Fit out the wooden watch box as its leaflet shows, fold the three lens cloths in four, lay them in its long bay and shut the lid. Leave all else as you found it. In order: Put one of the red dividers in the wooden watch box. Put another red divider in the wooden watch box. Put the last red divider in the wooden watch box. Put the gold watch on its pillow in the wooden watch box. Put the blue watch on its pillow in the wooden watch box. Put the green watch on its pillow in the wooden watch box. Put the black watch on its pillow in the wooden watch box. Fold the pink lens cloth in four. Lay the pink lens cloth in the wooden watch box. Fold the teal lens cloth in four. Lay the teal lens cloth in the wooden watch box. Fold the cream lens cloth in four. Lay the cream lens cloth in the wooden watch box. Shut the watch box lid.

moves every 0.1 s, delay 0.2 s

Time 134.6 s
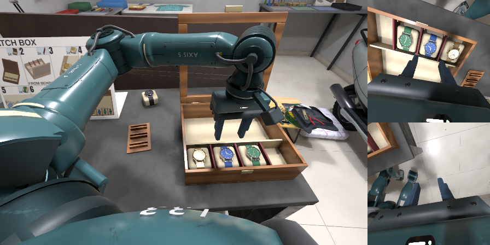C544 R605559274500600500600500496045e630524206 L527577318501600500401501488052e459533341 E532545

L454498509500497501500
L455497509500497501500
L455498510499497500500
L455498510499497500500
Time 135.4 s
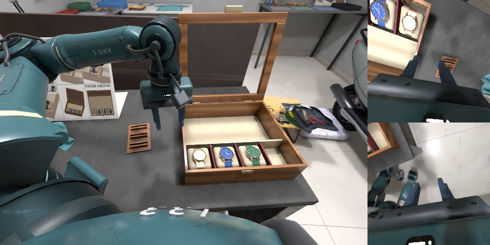C544 R605560274500600500600500496045e630524206 L488575325500600500402500481053e417534331 E532545

L474502529500497501500
L482504537500496500500
L486505542500496500500
L488505544500496500500
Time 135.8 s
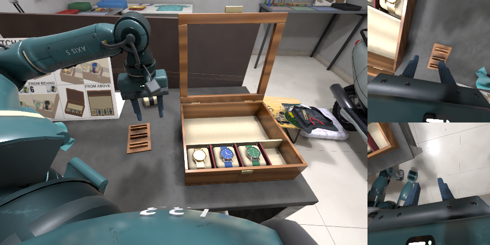C544 R605560274500600500600500496045e630524206 L474575335500600499403500476050e403535321 E532545

L490505545501496500500
L491506545501496501505
L491506545501496501500
L491506545501496500500
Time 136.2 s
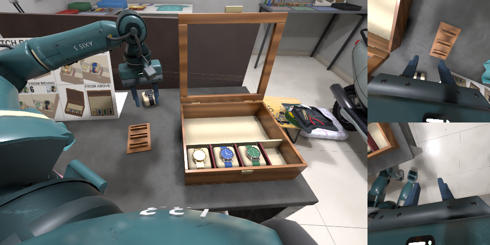C544 R605560274500600500600500496045e630524206 L469578354500600499405500470050e403536321 E532545

L491506544501497500497
L492507540500497500500
L494508536
L496509529501498500500e511499509
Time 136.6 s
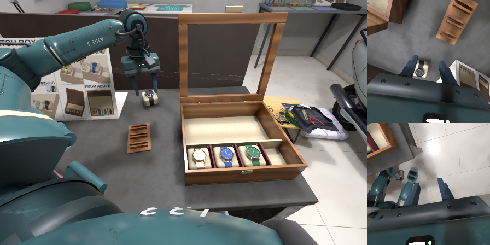C544 R605560274500600500600500496045e630524206 L464581374500600499406499465052e409538326 E532545

L497510524e510498507
L498510521
L498511520
L499511518
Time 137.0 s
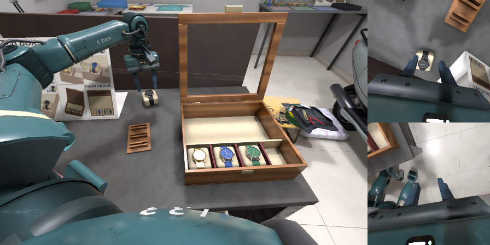C544 R605560274500600500600500496045e630524206 L462584384500600499407499463052e412537328 E532545

L498510515
L498507511
L499505509
L500503505
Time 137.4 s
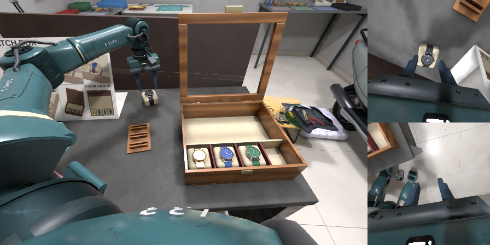C544 R605560274500600500600500496045e630524206 L461589392500600499407499463052e417539331 E532545

hold
hold
hold
L500504500500500500503
L499508501500500500496
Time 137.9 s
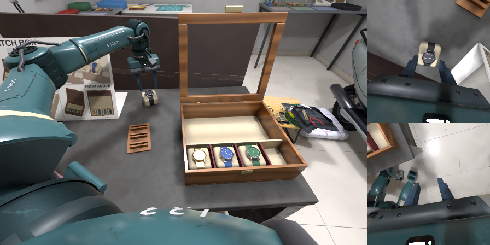C544 R605560274500600500600500496045e630524206 L461590393500600500407500463052e418539332 E532545

L498511501
L499510501
L499506501
L500502501500500500504
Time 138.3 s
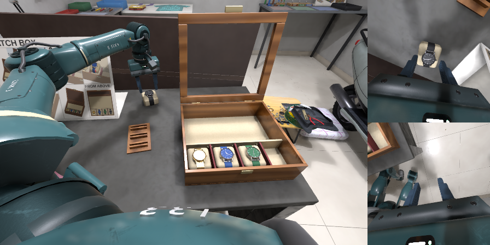C544 R605560274500600500600500496045e630524206 L460592393500600500407500463055e418540332 E532545

hold
hold
hold
hold
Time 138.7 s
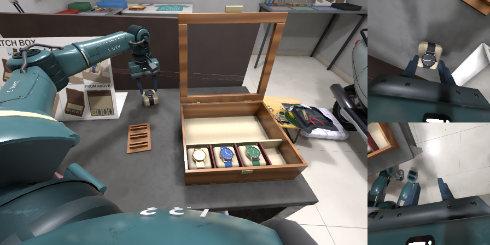C544 R605560274500600500600500496045e630524206 L460594394500600500407500463049e418540332 E532545

L500501500
L500502500
L500503500
L500503500
L500504500
L500504500
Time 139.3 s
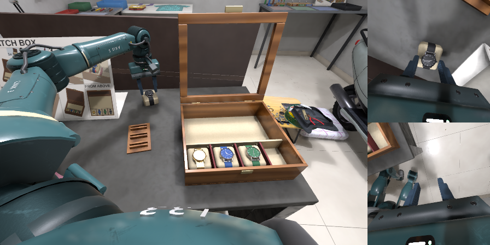C544 R605560274500600500600500496045e630524206 L460595394500600500407500463049e418540332 E532545

L500504500
L500503500
L500503499
L500504499
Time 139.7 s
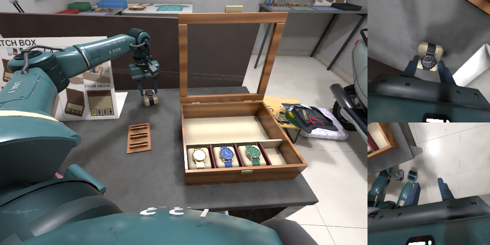C544 R605560274500600500600500496045e630524206 L460596394500600500407500463049e418541332 E532545

L500504500
L500500500
hold
hold
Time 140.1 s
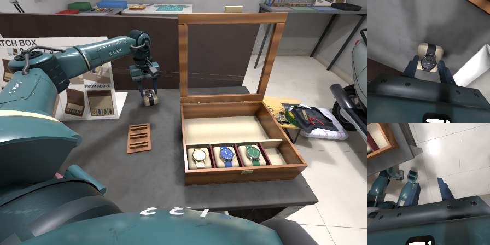C544 R605560274500600500600500496045e630524206 L460597394500600500407500463049e418541332 E532545

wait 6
L500500500500500500494
hold
hold
L500500500500500500494
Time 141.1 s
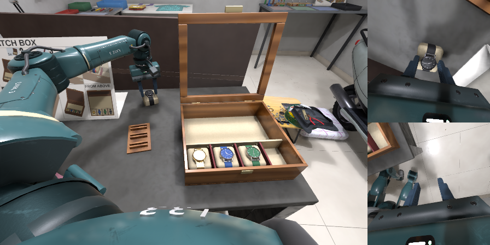C544 R605560274500600500600500496045e630524206 L460597393500600500407499463043e418541332 E532545

hold
L500500500500500500494
hold
L500500500500500500494
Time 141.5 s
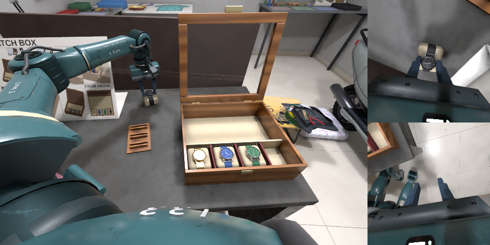C544 R605560274500600500600500496045e630524206 L460597393500600500407500463037e418541332 E532545

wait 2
L500496500
L500492499
L500487496
L500484493500499500500
L501482486500495500500
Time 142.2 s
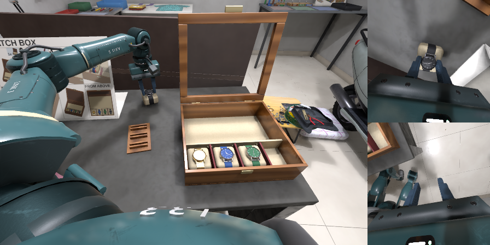C544 R605560274500600500600500496045e630524206 L460595393500600500407499463037e418541332 E532545

L501482478500492500500
L501483469500488500500
L502483463500485500500
L503483460499484500500
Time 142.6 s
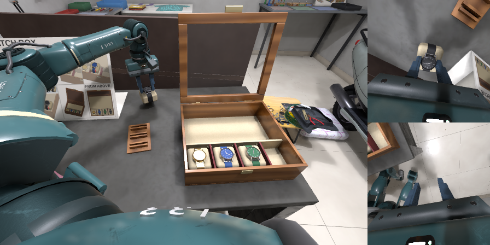C544 R605560274500600500600500496045e630524206 L461588386500600500411500455037e414539329 E532545

L503483460499483499500
L505486462499483499500
L507489465499483500500
L510492468499483500500
